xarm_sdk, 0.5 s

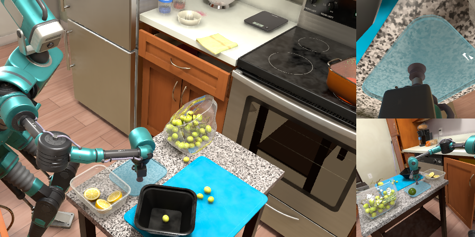R 519 -228 777, 0 0 -100, -94 -35 0, 40. Camera 697 -1186 1817, -6 79 -61, 99 13 8
arm.set_servo_cartesian([518.6, -227.5, 777.1, -179.9, 0.0, -69.8])
arm.set_gripper_position(850)

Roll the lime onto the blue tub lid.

arm.set_servo_cartesian([454.6, -139.0, 783.5, -180.0, 0.0, -69.7])
